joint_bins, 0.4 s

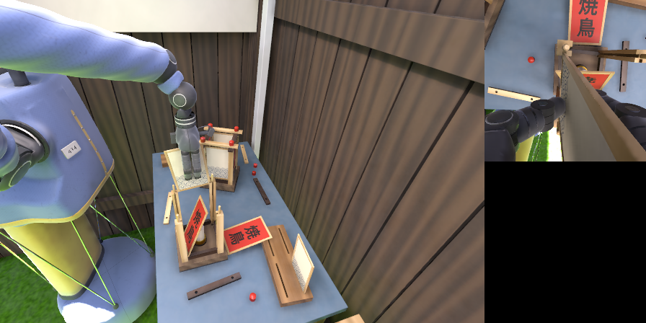R joints 145 30 -125 125 -64 34 -109, 595 -143 1102, 2 -5 -100, 29 -96 6, 0, tips 0 -11 176, 15 11 178, -15 11 178. Torso joints 591. Base. Camera 735 -776 1626, 4 80 -60, 100 -1 5

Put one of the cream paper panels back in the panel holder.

139 127 129 120 123 143 120 0 128 128 128 128 128 128 128 128 128 128 128 128 128
